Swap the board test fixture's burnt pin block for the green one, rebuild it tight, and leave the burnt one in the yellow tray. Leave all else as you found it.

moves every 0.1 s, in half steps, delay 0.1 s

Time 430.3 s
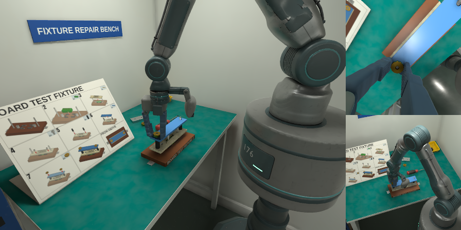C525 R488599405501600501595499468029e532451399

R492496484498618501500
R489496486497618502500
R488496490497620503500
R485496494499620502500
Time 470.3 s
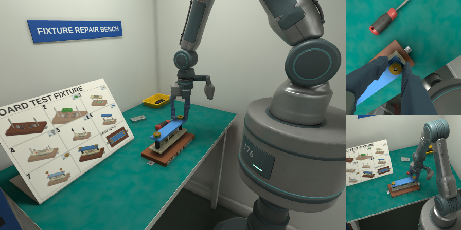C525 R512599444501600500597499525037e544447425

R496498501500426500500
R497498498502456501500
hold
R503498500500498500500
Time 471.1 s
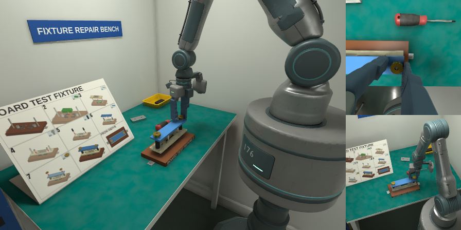C525 R511599445501600500575500566037e544448425

hold
R503498500
R503498500502502501500
R505498497500520503500
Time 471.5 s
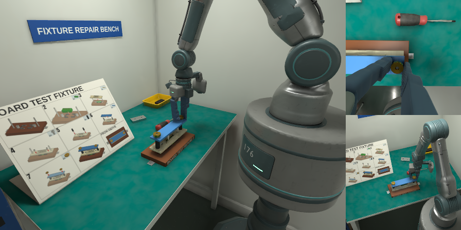C525 R511599445501600500575499566029e544448424

R508498491499544502500
R508498486497576500500
R507498481498602499500
R504498480498614499500
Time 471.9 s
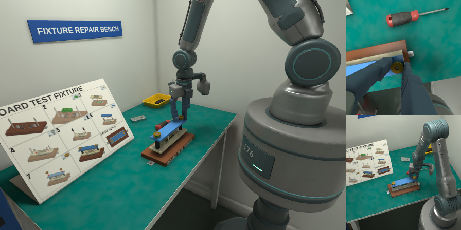C525 R511599443500600501595499531029e544447423

R500498480498618502500
R496498482498618502500
R492498483498618502500
R487498486496618502500
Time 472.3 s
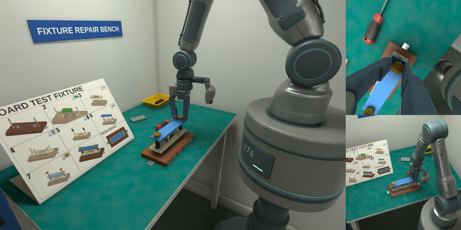C525 R511599440501600501586499449029e543447422

R484498489497620502500
R482496493497620503500
R483496498499618502500
R483496501499618502500
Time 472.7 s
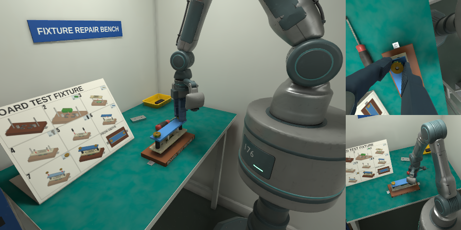C525 R509599439501600500518500402029e542448421

R484496507500620504500
R485496510501620504500
R486496514501618504500
R489496517501618502500
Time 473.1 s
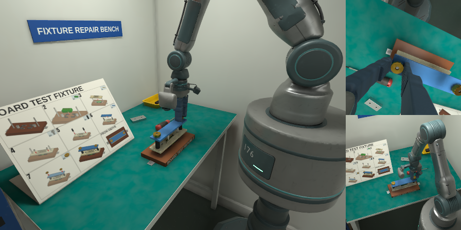C525 R506599439501600499437500422029e541449422

R494496520501620501500
R499496521502620501500
R503496520502620501500
R508496519502620500500
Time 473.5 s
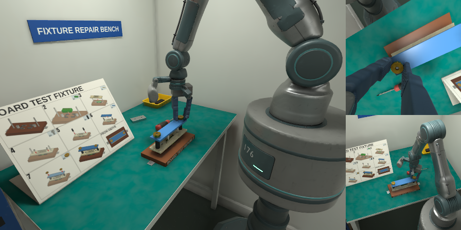C525 R504599442500600499400500497029e541449423

R513496515502620500500
R514496510502618499500
R516496507502618499500
R515496505499620499500
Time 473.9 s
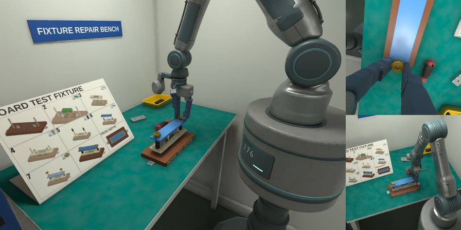C525 R506599445499600500432499573028e542449425

R515496504498618499500
R497498497502460501500
hold
hold
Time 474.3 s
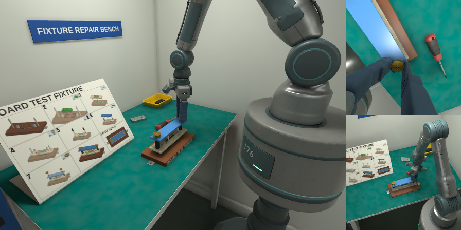C525 R507599446499600501457499590028e542449425

hold
R501498498499500502504
R501498498500500500513
hold
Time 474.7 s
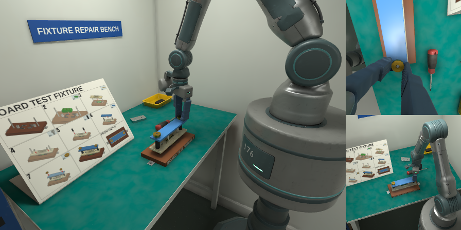C525 R507599446499600500443499582029e542449424

hold
hold
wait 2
R503488499
R502478501
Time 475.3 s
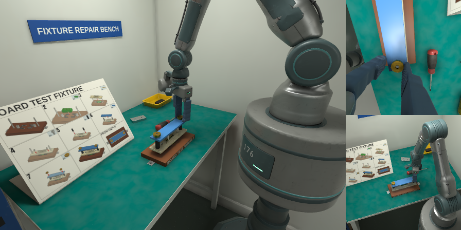C525 R506599446500600501443499582041e543448424

R501460498
R502446494500496500500
R500442476500482500500
R499446453500466500519
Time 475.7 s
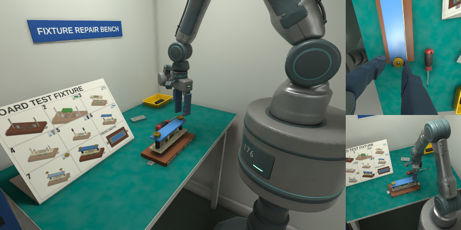C525 R506589444499600501439499579041e549443420

R497450428498450499500
R497450412499438499500
R499454411499436499500
R500460421498442501500
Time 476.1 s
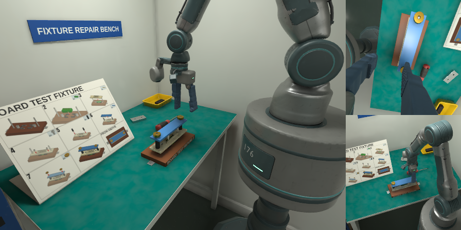C525 R505579428500600501413500548060e555436408

R499470441498456501500
R500480461497472499500
R501490478497486499500
hold
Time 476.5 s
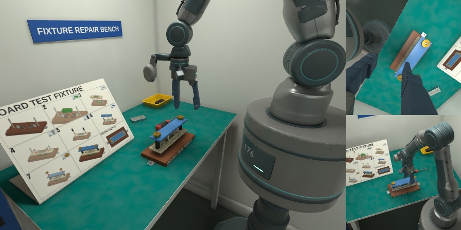C525 R505575419500600500404500527060e559434403

hold
hold
hold
hold
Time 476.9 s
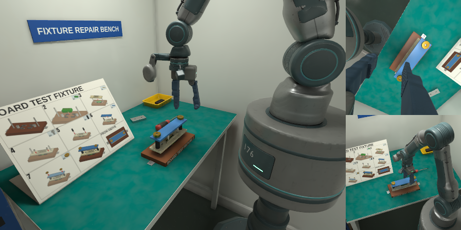C525 R505575419500600500404500527060e559434403

hold
hold
hold
hold
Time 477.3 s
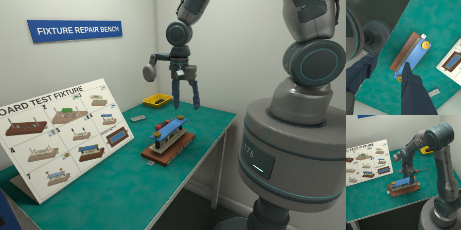C525 R505575419500600500404500527060e559434403

hold
hold
hold
hold
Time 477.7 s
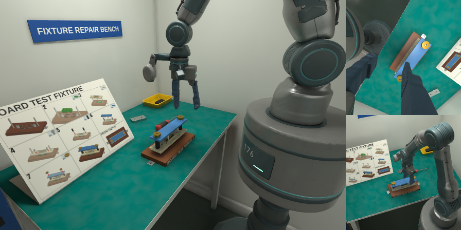C525 R505575419500600500404500527060e559434403

done
